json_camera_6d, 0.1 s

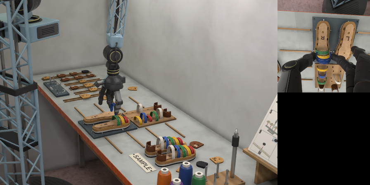R -128 73 2264, -1 93 37, -48 -33 82, 42, tips 0 -34 175, 30 95 176, 0 31 177, -30 95 176. Base. Camera 1020, 1 -93 -36
{"arm": {"position": [-0.128, 0.073, 2.264], "rotation": [-0.879, 0.167, -0.447, -0.478, -0.326, 0.816], "gripper": 0.042, "thumb": [0.000, -0.034, 0.175], "index": [0.030, 0.095, 0.176], "middle": [0.000, 0.031, 0.177], "ring": [-0.030, 0.095, 0.176]}, "base": [0.000, 0.000, 0.000]}

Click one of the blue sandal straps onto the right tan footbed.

{"arm": {"position": [-0.139, 0.101, 2.260], "rotation": [-0.878, 0.164, -0.449, -0.478, -0.325, 0.816], "gripper": 0.028, "thumb": [0.000, -0.001, 0.162], "index": [0.030, 0.095, 0.176], "middle": [0.000, -0.018, 0.153], "ring": [-0.030, 0.095, 0.176]}, "base": [0.000, 0.000, 0.000]}
